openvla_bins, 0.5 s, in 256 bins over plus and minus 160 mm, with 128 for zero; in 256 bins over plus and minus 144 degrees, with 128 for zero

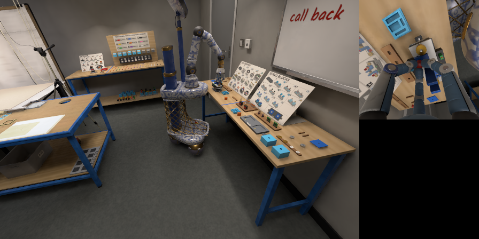R 438 -415 1654, 9 84 54, -71 -33 62, 10, tips 0 -13 146, 12 6 146, -11 7 146. Base. Camera 1392, -9 -84 -53

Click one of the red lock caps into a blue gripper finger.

128 131 131 128 128 128 0 128 128 128 128 128 128 128 128 128 128 128 128
